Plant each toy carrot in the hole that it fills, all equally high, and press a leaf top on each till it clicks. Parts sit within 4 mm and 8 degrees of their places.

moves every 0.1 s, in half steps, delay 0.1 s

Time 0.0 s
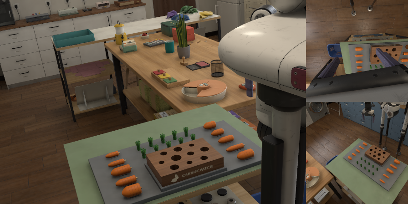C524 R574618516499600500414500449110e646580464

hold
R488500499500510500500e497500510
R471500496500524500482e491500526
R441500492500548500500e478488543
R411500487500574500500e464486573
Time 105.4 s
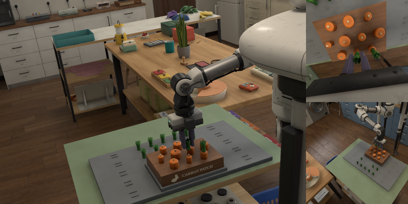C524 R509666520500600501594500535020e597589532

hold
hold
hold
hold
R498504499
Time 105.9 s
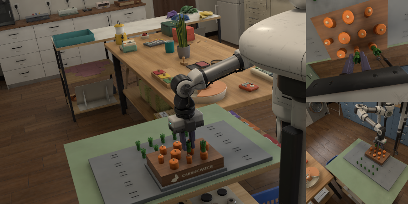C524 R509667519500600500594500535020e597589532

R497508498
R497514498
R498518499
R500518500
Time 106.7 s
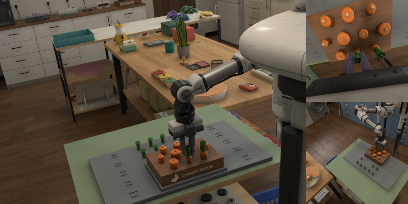C524 R509671519500600500594500535020e596591533

hold
R500502500498500499512
R500500500
hold
hold
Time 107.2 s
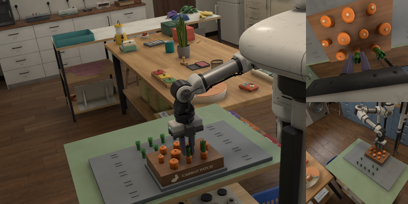C524 R509671519500600500594500535032e596591533

R502498501
R500496500
R500488500
R500480500
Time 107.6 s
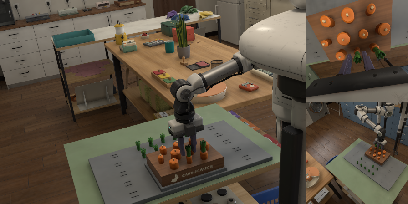C524 R509670519500600500594500535032e596591533

R500464500
R498456503
R487464518
R472480539
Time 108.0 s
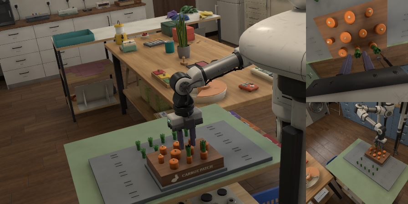C524 R508663520500600500594500534032e596588532

R452492566500500500500
R436500587
R429514601
R425532603
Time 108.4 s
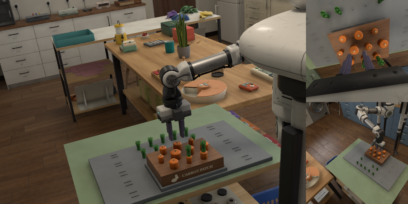C524 R497662536500600499594500534032e586591535

R425558606
R426578602
R437582590
R448570571503500502500
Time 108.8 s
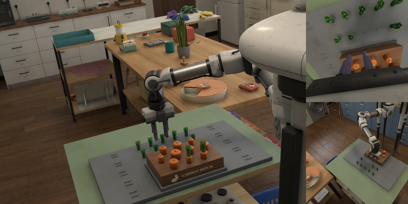C524 R483676556501600498594500534032e570602537

R470546545
R486524519
hold
hold
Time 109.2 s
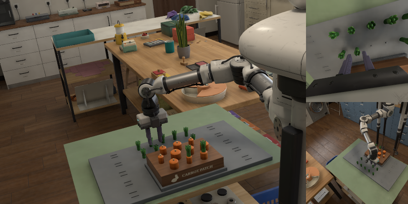C524 R479682561500600499594500534032e565607537

hold
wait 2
R500514500
R500528500
R501540498
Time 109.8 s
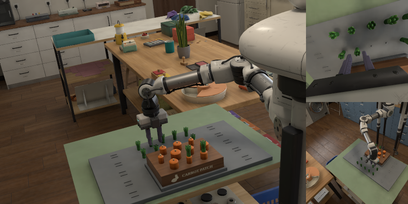C524 R479684561500600500594500534032e565608537

R501540498
R500532500
R500522500500500500484
R500512500
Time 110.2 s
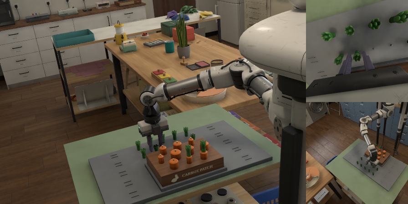C524 R479691561500600500594500534032e564612538

R500506500
hold
R500502500500500500492
hold
hold
R500502500500500500504
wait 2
R500488500
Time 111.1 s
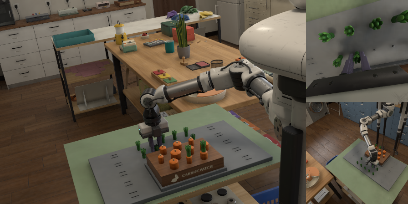C524 R479692561500600500594500534020e564612538

R500468500
R503434492
R508410479
R520396445e537440497
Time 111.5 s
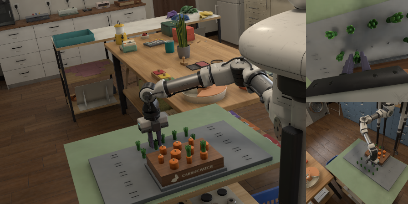C524 R479681559499600500594501534020e566605537

R530398415e549436494
R539418392e553442492
R543444383
R544476379
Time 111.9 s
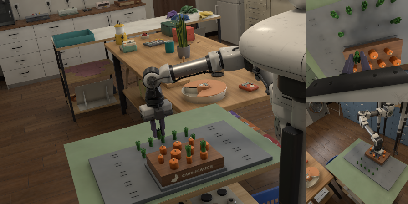C524 R486664540499600501594501534020e577594536

R543498380
R539514389
R534520403
R522518437
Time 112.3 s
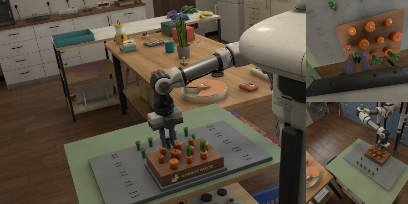C524 R494665518499600501594500535020e582589534

R511512468498500499500
R503506490
hold
hold
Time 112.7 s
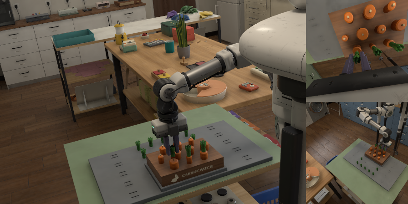C524 R495666514500600500594500535020e582589535

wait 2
R500504500
R500508500
R501514498
R501518498
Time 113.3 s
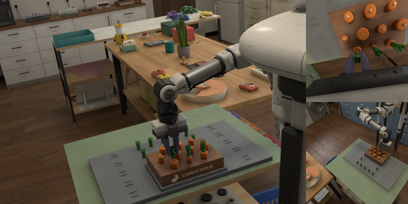C524 R495668514500600500594500535020e581590535

R501518498
R500516500499500502500
R500510500
R500506500
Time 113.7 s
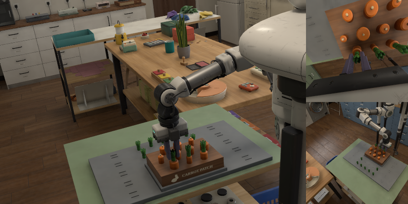C524 R495671514499600500594501535020e581592535

hold
hold
R500502500498500499512
R500500500
hold
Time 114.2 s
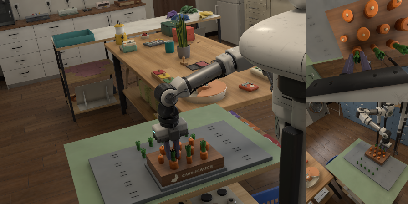C524 R495671514500600499594501535023e581592535

hold
R500498500
R500496500
R500490500
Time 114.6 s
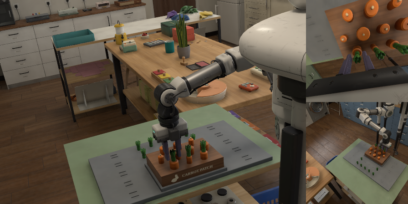C524 R495670514500600499594501535032e581592535

R500480500
R500464500
R498454503
R487464518
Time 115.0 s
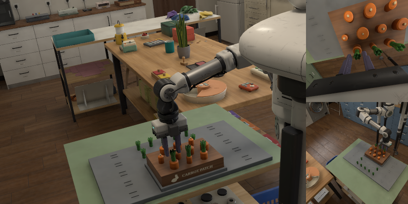C524 R495664514499600499594501535032e582589534

R473480540
R453494567
R438500588
R430514600503500500500
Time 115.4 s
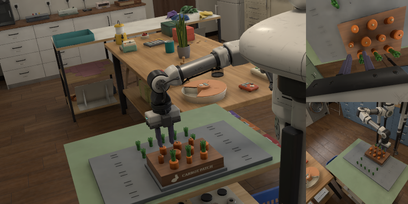C524 R487661526500600499594501535032e577590535

R427532603
R428560606
R427580603
R437582590
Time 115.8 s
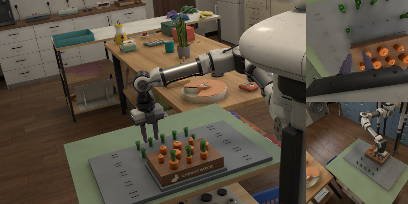C524 R473672546500600499594500534032e562600536

R450570572
R470544545
R486524519
hold
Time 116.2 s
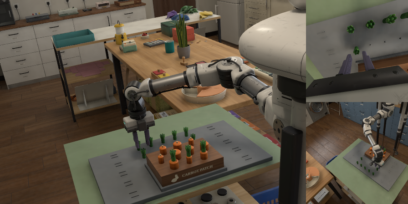C524 R466682556500600499594500534032e553608535

hold
R500500500
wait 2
R500514500
R500528500
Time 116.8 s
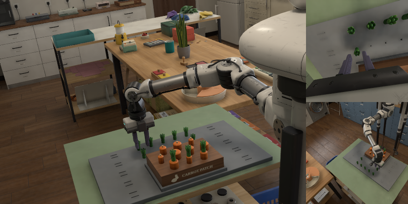C524 R466682556500600500594500534032e553608535

R500540500
R500540500
R500534497
R500524497500500500484
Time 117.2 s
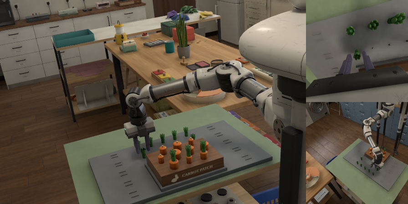C524 R466690556500600500594500534032e552612535

R500512500
R500506503
hold
hold
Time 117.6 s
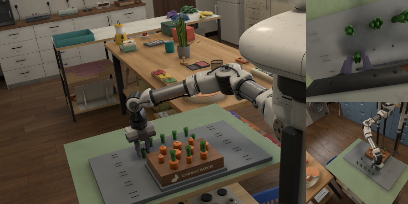C524 R466692556500600500594500534021e552613535

R500502500500500500492
hold
hold
R500502500500500500504
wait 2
R500486500
R501468498
R505436489
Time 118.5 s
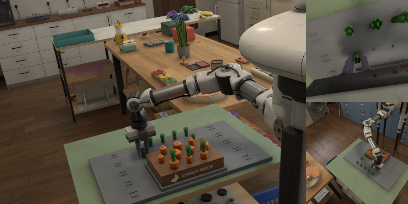C524 R466691556500600500594500534020e552612535

R514412473
R530400445
R545404421e559436504
R555430404e565448503
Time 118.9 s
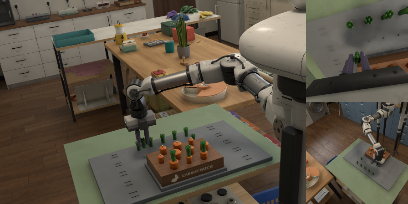C524 R470674549500600500594500535020e561600536

R556458402
R555486404
R549500412
R535506439
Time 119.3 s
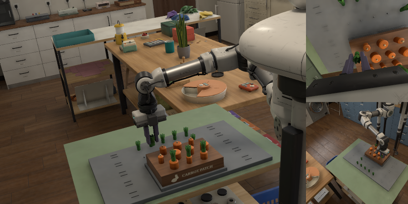C524 R481666530500600501594500535020e571593535

R518506466
hold
hold
hold
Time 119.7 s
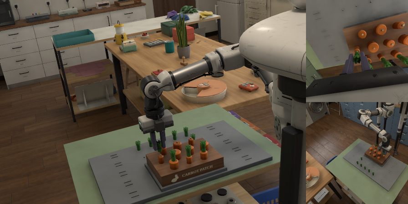C524 R484666524500600500594500535020e573592535

hold
hold
R500504500
R500508500
R501514498
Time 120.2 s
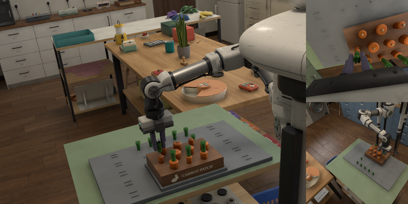C524 R484667524500600500594500535020e573593536

R501518498
R500518500
R500516500
R500510500
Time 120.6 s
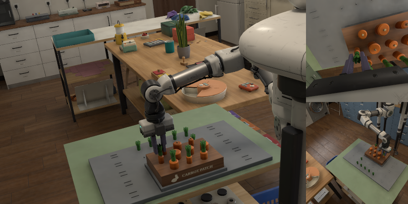C524 R484671524500600500594500535020e572594536

R500506500
hold
hold
R500502500498500499512
R500500500
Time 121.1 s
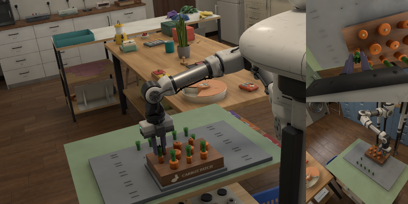C524 R484671523499600500594501535020e572595536

hold
hold
R500498500
R499496504
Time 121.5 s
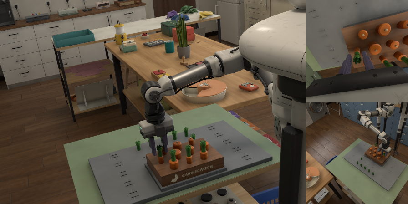C524 R484671523500600499594500535032e572595536

R497492518
R492488539
R483482574
R477478607
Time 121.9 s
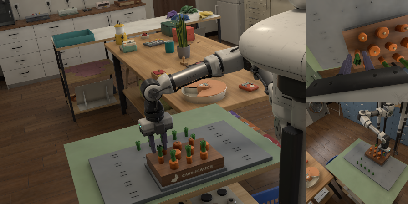C524 R483669529500600499594500535032e572595536

R472486626
R472502633503500500500
R471530635
R472554633
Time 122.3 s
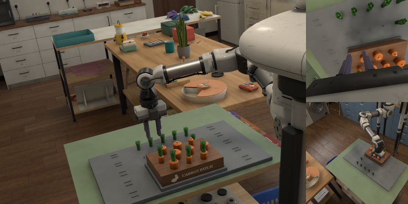C524 R478667554500600499594500535032e564600536

R474568620
R480566599
R487548562
R493526530
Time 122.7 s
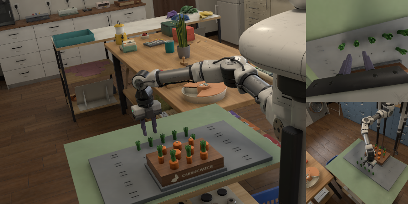C524 R473680576501600499594500535032e552611535

R497510510
hold
hold
hold
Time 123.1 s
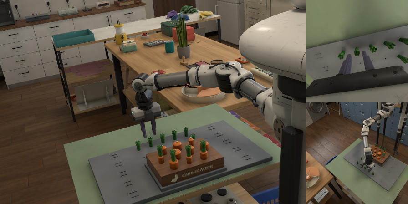C524 R473682578500600500594500535032e552611535

hold
R500512500
R500528500
R500542500
R500544500
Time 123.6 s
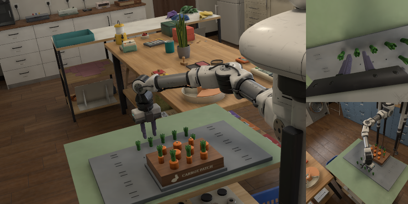C524 R473686578500600500594500535032e551614535

R500536500
R500522500502500501484
R500512500
R500506500
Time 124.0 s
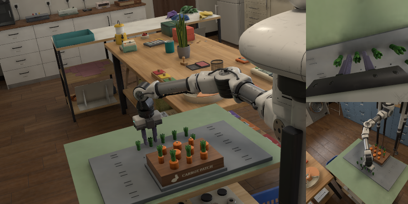C524 R473692578500600500594500534032e551616535

hold
hold
R500502500500500500492
hold
hold
R500502500500500500504
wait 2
R500484500
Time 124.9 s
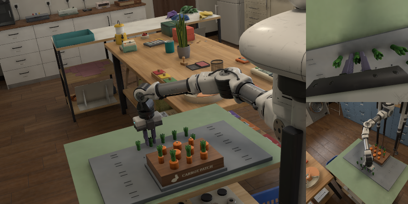C524 R473693578500600501594500534020e551617535

R501464498
R505432489
R516408472
R531396441
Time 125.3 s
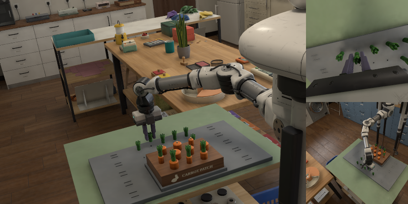C524 R474681575500600501594500535020e555609536

R547402408498500499500
R558432386
R563462380
R562488377496500499500
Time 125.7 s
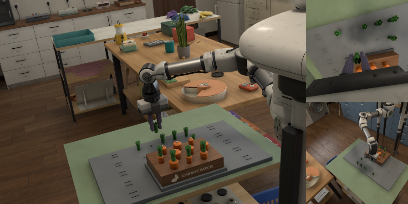C524 R484666555500600502594500535020e573596536

R561498379e572480496
R558504386
R551508403
R533508435
